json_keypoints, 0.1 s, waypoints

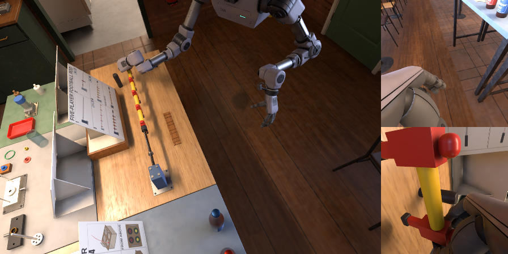R 514 -516 965, -46 -63 -63, 87 -47 -16, 24, tips 14 27 124, 22 66 126, 5 65 125, -12 43 56, -28 40 51. L 301 345 915, 29 -42 -86, -35 -88 31, 96, tips 15 12 123, 26 -105 124, 5 -106 125, -16 -106 122, -40 -102 103. Base. Camera 989 637 1873, -35 -45 -82, -68 73 -11
{"right": {"points": [569.0, -439.8, 1040.5, 495.2, -505.2, 968.7, 533.0, -525.9, 961.9], "thumb": [14.2, 26.7, 123.9], "index": [22.1, 65.6, 125.6], "middle": [5.0, 65.0, 124.8], "ring": [-11.8, 43.2, 56.0], "little": [-27.7, 40.0, 51.2]}, "left": {"points": [266.3, 395.8, 1017.9, 280.6, 294.3, 932.8, 321.5, 396.6, 896.6], "thumb": [15.0, 12.0, 123.1], "index": [25.9, -105.5, 124.4], "middle": [5.0, -106.2, 125.3], "ring": [-16.1, -106.4, 121.7], "little": [-39.7, -102.1, 103.2]}, "base": [0.0, 0.0, 0.000]}

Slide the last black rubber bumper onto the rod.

{"right": {"points": [606.0, -370.7, 1042.4, 539.6, -438.4, 967.4, 564.8, -452.0, 963.0], "thumb": [16.2, 33.6, 122.9], "index": [22.1, 59.7, 124.0], "middle": [5.0, 63.2, 124.2], "ring": [-11.6, 42.5, 55.7], "little": [-27.4, 39.6, 51.3]}, "left": {"points": [266.7, 395.9, 1017.6, 281.1, 294.3, 932.6, 322.0, 396.6, 896.3], "thumb": [15.0, 11.9, 123.1], "index": [25.9, -105.4, 124.4]}, "base": [-0.1, -0.2, 0.000]}
